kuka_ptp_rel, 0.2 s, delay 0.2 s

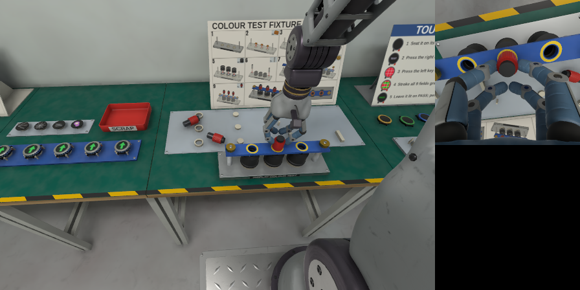R joints 3 13 133 0 34 -84, 666 -20 122, 0 0 -100, 16 99 0, 26, tips 19 -21 147, 18 21 147, -18 9 143, -18 -7 143. Torso joints 384. Base. Head -4 51. Camera 298 185 546, 63 -4 -78, -7 -100 0

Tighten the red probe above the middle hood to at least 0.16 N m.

PTP_REL {A1 0.80, A2 -0.56, A3 0.89, A4 0.02, A5 -0.43, A6 23.46}
GRIP(11.3)
SET_thumb({thumb_x 0.0, thumb_y -2.1, thumb_z 1.0})
SET_index({index_x 0.0, index_y 2.9, index_z 0.9})
SET_middle({middle_x 0.0, middle_y 3.0, middle_z 1.1})
SET_ring({ring_x 0.0, ring_y -3.0, ring_z 0.8})
